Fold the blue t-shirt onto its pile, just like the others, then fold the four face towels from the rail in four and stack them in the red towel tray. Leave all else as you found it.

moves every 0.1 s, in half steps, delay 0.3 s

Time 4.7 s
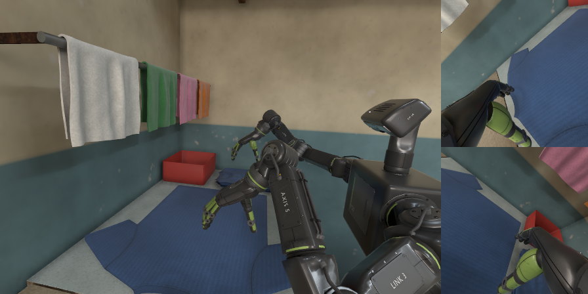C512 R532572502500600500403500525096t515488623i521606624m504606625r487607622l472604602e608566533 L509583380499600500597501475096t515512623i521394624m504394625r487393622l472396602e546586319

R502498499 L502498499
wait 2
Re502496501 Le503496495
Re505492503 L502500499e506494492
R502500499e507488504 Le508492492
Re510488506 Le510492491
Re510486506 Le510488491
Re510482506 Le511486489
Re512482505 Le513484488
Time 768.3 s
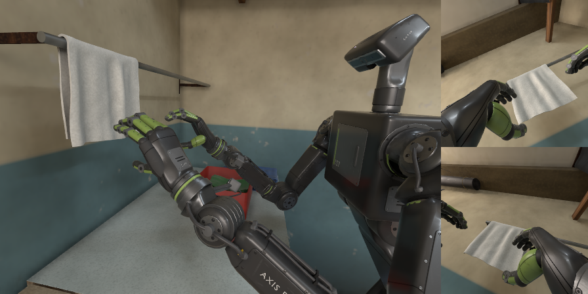C512 R466527405408507460494400498060t515509624i521584625m504584625r487585622l472587609e565594452 L458528358414507551507600497060t515491624i521416625m504416625r487415622l473413609e559584301

R503498503
hold
hold
R502500501501502502500 L501496502501500504500
R500500500500504506500 L496496501502498508500
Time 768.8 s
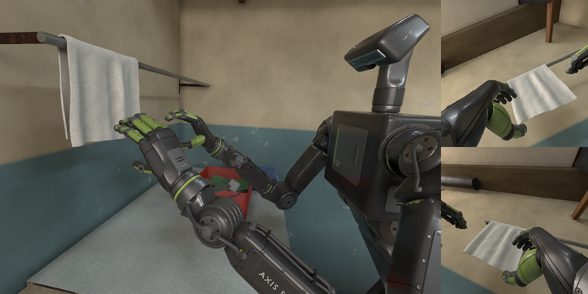C512 R466528405408507460494400498060t515509624i521584625m504584625r487585622l472587609e565594452 L458528358414507551506600498060t515491624i521416625m504416625r487415622l473413609e559584301

R495498497499508513500 L492496500503498512500
R491498496498510517500 L486496502506498515500
R483500498497512519500 L480496501507496519500
R478500502497514521500 L474496503508496521500
R474498503497514521500e485486467 L469496506506496521500
R470498504497514521500e475480476 L465494507506496521500
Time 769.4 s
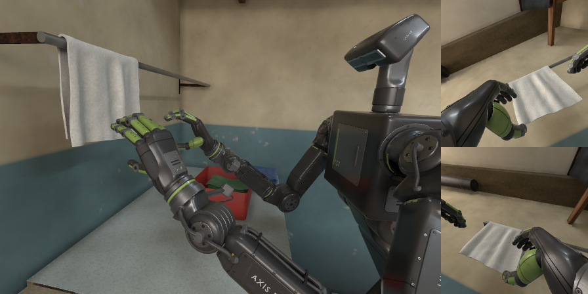C512 R464527405406497466504400499060t515509624i521584625m504584625r487585622l472587609e566594445 L455527358413496549496600501060t515491624i521416625m504416625r487415622l473413609e556584305

R467498507497514521500e469474484 L461494508508496521500
R463498508497514521500e462468489 L459494511508496521500
R459496509498516517500e457462493 L456494514505494517500
R453496510499518513500e453456496 L452494515504494514500
R451494511501516510500e449448501 L450492515503494510500
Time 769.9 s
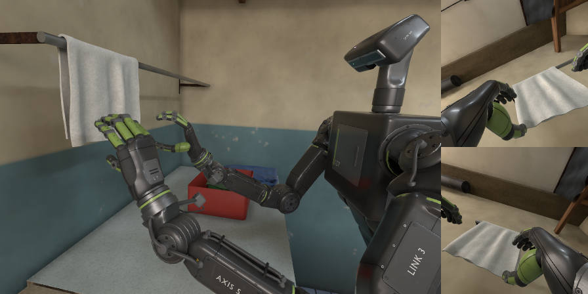C512 R455527406405477479524403500060t515509624i521584625m504584625r487585622l472587609e559588439 L445526359414475545476597508060t515491624i521416625m504416625r487415622l473413609e545580314

R452494513502514508500e448444508 L450492515502494508500
R460494513502510506500e455446508 L460494515500496506500
R472496512499508504500e464454505 L474494511499498504500
R487496506 L489494507501498502500
hold
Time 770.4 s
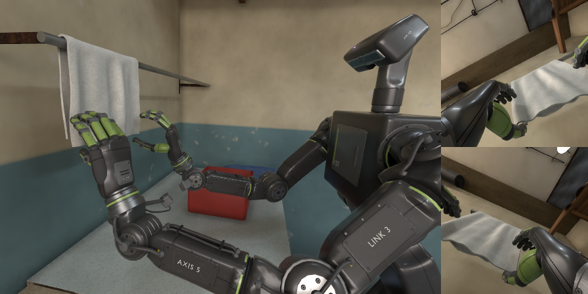C512 R441526408406466493534406495060t515509624i521584625m504584625r487585622l472587609e547575439 L431524362416464540465593509060t515491624i521416625m504416625r487415622l473413609e533571326

hold
hold
L502498501
hold
hold
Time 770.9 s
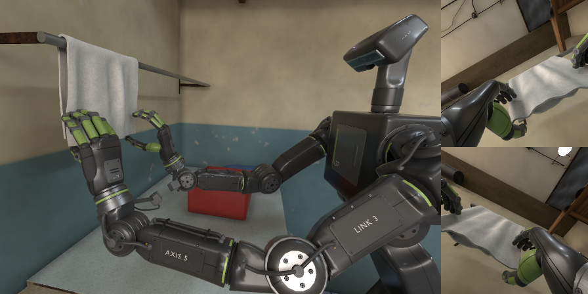C512 R438526409407465495535407495060t515509624i521584625m504584625r487585622l472587609e545572440 L428524363416463539463593509060t515491624i521416625m504416625r487415622l473413609e531569328

R505496503
hold
hold
hold
hold
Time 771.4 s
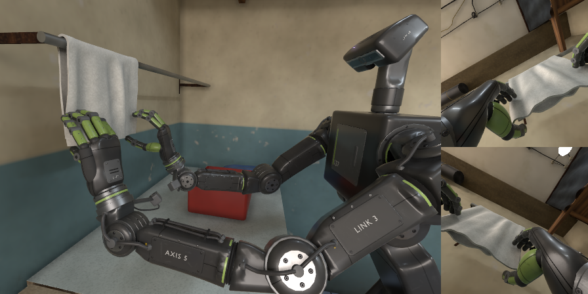C512 R438526409406465495535407495060t515509624i521584625m504584625r487585622l472587609e545572440 L428524363416463539463593509060t515491624i521416625m504416625r487415622l473413609e531569328

hold
R501498504t500506500i500495500m500495500r500495500l500495500 L502498501t500493500i500505500m500505500r500505500l500505500
R497498505
R497498505500502500500i500495500m500495500r500495500l500496500e488484507 L502498501i500505500m500505500r500505500l500505500
R499498504t500504500i500495500m500495500r500495500l500496500 L501498502t500496500i500505500m500505500r500505500l500504500
R500498506t500504500i500495500m500495500r500495500l500495500 Lt500497500i500505500m500505500r500505500l500505500
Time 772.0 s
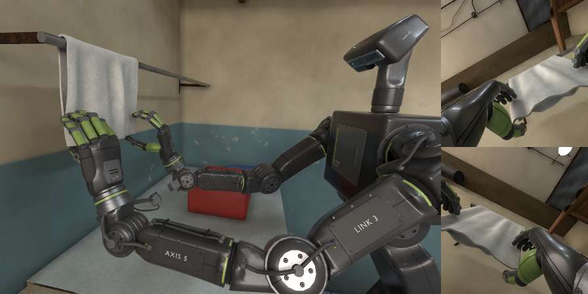C512 R437526410406465495535407495052t515513624i521581625m504581625r487581622l472582609e544572440 L428524363416463539463593509052t515486624i521419625m504419625r487419622l473418609e531568328

Rt500504500i500495500m500495500r500495500 Lt500497500i500505500m500505500r500505500l500505500
Rt500504500i500495500m500495500r500495500l500496500 Lt500497500i500505500m500505500r500505500l500505500
Rt500504500i500495500m500495500r500495500l500495500 Lt500496500i500505500m500505500r500505500l500505500
Rt500504500i500496500m500495500r500495500l500495500 Li500505500m500505500r500505500l500505500
Rt500504500i500496500m500495500r500495500l500495500 Lt500496500i500505500m500505500r500505500l500505500
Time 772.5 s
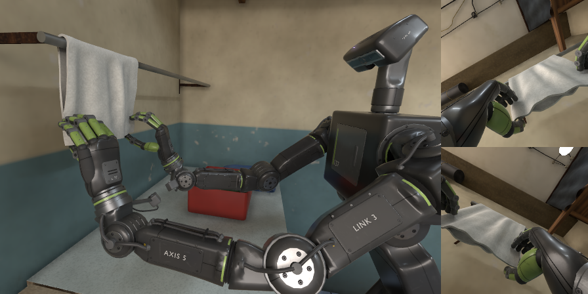C512 R436526410406465496535407494039t515519624i521573625m504573625r487574622l472576609e543570441 L427524363416463539463593509040t515481624i521427625m504427625r487426622l472425609e531568329

Rt500504500i500496500m500495500r500495500l500495500 Lt500496500i500505500m500505500r500505500l500505500
Rt500505500i500496500m500495500r500495500l500495500 Lt500496500i500505500m500505500r500506500l500505500
Rt500505500i500496500m500495500r500495500l500495500 Lt500496500i500505500m500505500r500506500l500505500
Rt500505500i500495500m500495500r500495500l500495500 Lt500496500i500505500m500505500r500506500l500505500
Rt500505500i500495500m500495500r500495500l500494500 Lt500496500i500505500m500505500r500506500l500505500
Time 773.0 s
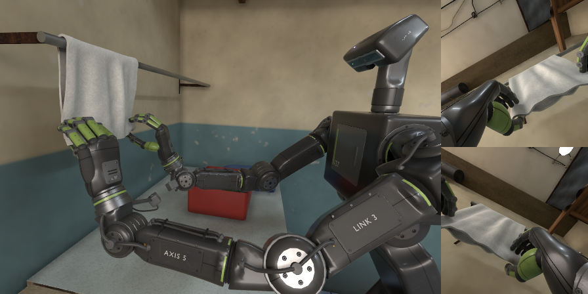C512 R436526410406465496535407494026t515525625i521566625m504565625r487566622l472568609e543570441 L427524363416463539464593509026t515476624i521435625m504435625r487435622l472433609e531568329

Rt500505500i500495500m500495500r500495500l500494500 Lt500495500i500506500m500505500r500506500l500505500
Rt500505500i500495500m500495500r500495500l500494500 Lt500495500i500506500m500505500r500506500l500505500
Rt500505500i500495500m500495500r500495500l500494500 Lt500495500i500506500m500505500r500506500l500506500
Rt499505500i500495500m500495500r500495500l500494500 Lt499495500i500506500m500505500r500506500l500506500
Rt499506500i500495500m500494500r500494500l501494500 Lt499495500i500506500m500506500r500506500l501506500
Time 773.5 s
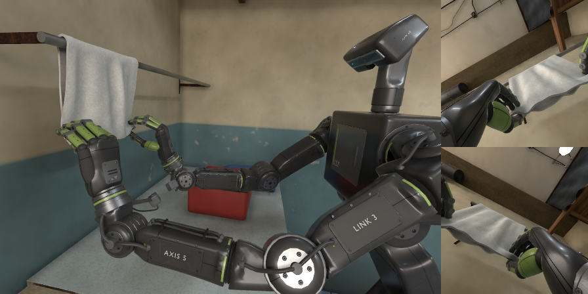C512 R436526410406465496535407494009t516533625i521558625m504557625r487557622l472558609e543570441 L427524363416463539464593509010t516468624i521444626m504443626r487445622l472442609e531568329

Rt500507500i500494500m500494500r500494500l501494500 Lt500495500i500507499m500506500r500505499l501506500
Rt501508499i500493499m500494499r500494500 Lt500494500m500506499
Rt501505499i500491498m500494499
Rt501514496i499491497m501495497 Lt501483494i498510496m500506497
Rt503528489i498485494m501492495l500499500 Lt503469487i497518492m501510495
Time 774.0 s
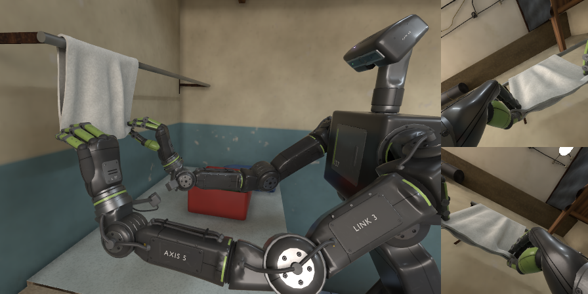C512 R436526410406465496535407494003t514535626i521555627m504552627r487549622l473550610e543570441 L427524363416463539463593509002t515466625i522449626m504449627r487453621l473450610e531568329

Rt505541480i497479490m501488493 Lt505460479i497523488m501513493
Rt506542479i498478490m501486493
hold
Rt505539479 Li497523489m496511494
Rt505540479i498477489
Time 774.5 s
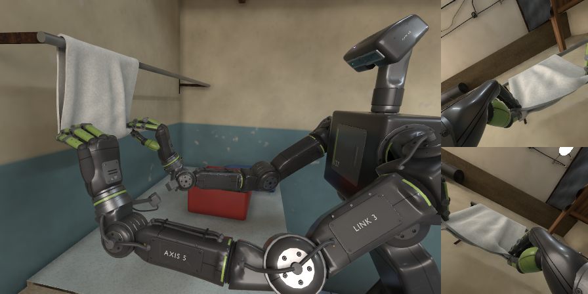C512 R436526410406465496535407494000t515539625i522552626m502550626r487547622l473549610e543570441 L427524363416463539463593509000t516463625i521450626m509450626r487453621l473451609e531568329

R507496502 L506496500t505462480m499512493
R506496500
hold
hold
R505498503
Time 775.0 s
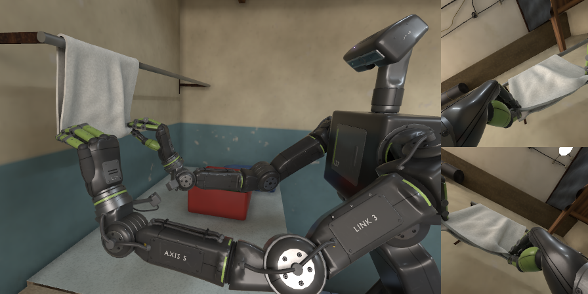C512 R437526410406465496535407494000t514540625i521552626m501550626r487547622l473549610e543571441 L428524362416463539463593509000t514463625i521450625m502451626r487453621l473451609e531568328

hold
hold
L505496503
hold
hold
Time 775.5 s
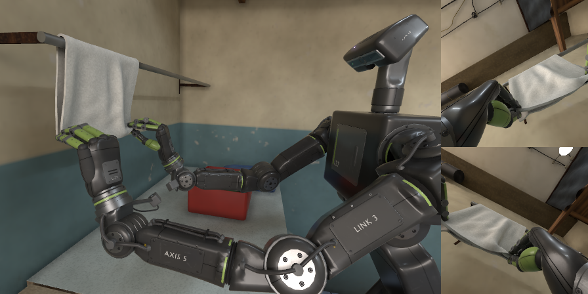C512 R437526410406465496535407494000t515540625i521552626m501550626r487547622l473549610e543571441 L428524362416463539463593509000t514462625i521450625m502452626r487453621l473451609e531568328

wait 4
B494501500
B480502500
B465502500
B457503500
R521488501501500502500 B460503500
B473502500
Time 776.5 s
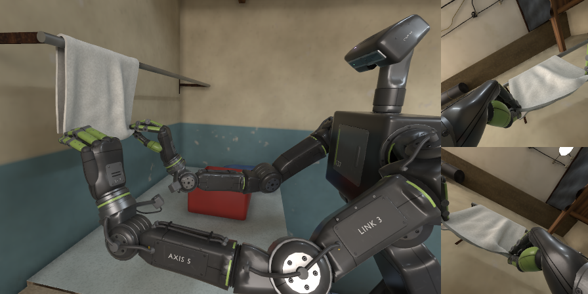C512 R442527409406466496535406494000t515540625i521552626m501550626r487547622l473549610e552572439 L433525361415464539464593508000t514462625i521450625m502452626r487453621l473451609e539569326

B489501500
L473514509499500496500
hold
hold
hold
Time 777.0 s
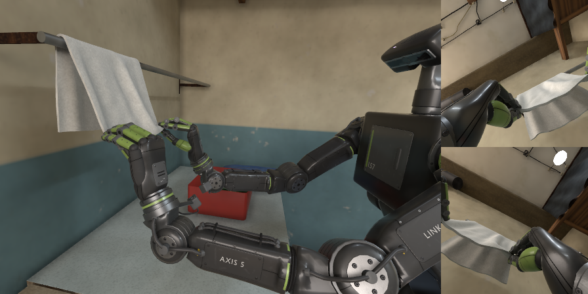C512 R457526406406465496535407494000t515540625i521552626m501550626r487547622l473549610e563570437 L448524359415463539464593508000t514462625i521450626m502452626r487453621l473451609e550568325

hold
hold
hold
hold
hold
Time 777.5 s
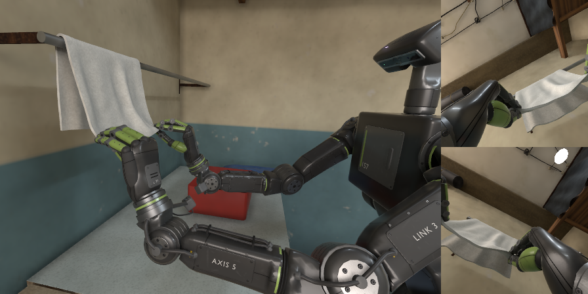C512 R457526406407465496535407494000t514540625i521552626m501550626r487547622l473549610e563571437 L448524358415463539464593508000t514462625i521450626m502452625r487453621l473451609e551569324

hold
hold
hold
hold
hold
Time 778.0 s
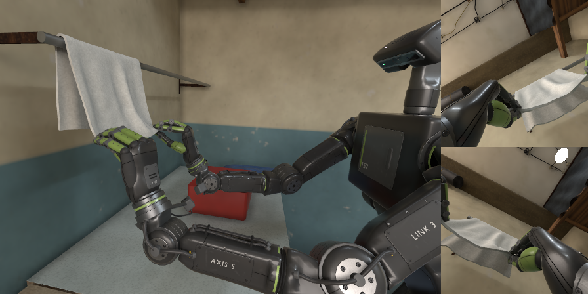C512 R456526406406465496535407494000t515540625i521552626m501550626r487547622l473549610e563571437 L447524359415464539464593508000t514462625i521450626m502452625r487453621l473451609e550569325

hold
hold
hold
R511492503499496498500 L510492499499500498500
R517488502499492496500 L518490497499500496500
R523482502500486494500e509518533 L526486497498502492500
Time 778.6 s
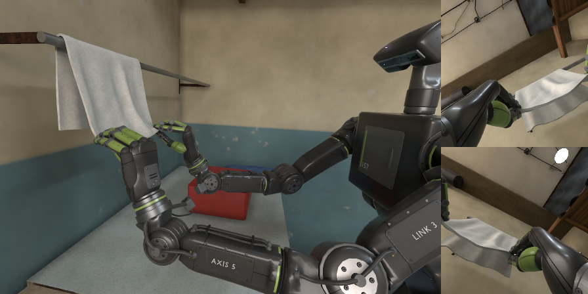C512 R456526406406465496535407494000t514540625i521552626m501550626r487547622l473549610e563571437 L447524359415464539464593508000t514462625i521450626m502452625r487453621l473451609e550568325

R530478502500482492500e510520547 L532482498497502490500
R536476503499480490500e513522550 L540478495497502490500
R540474502499478490500e514520546 L545476496497502488500
R544472501501476489500 L547474498497502488500
R544468503501476487500 L549472497497502488500
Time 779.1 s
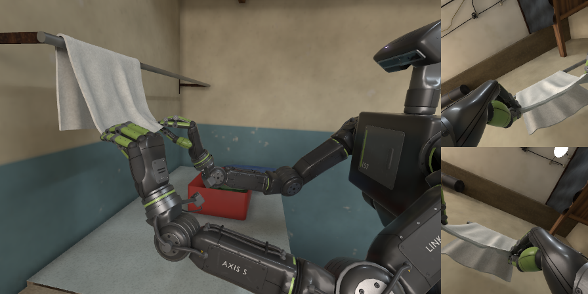C512 R461523406406471485530405498000t514540625i521552626m501550626r487547622l473549610e567577446 L452522358414470540470595507000t514462625i521450626m502452625r487453621l473451609e557575317

R545468505500478485500 L549470497496502486500
R547466504500480485500 L551468499496502486500
R551464505502484485500 L556464501496500485500
R553460506504486482500 L561462504495498481500
R555458506505488480500 L564458506495498481500
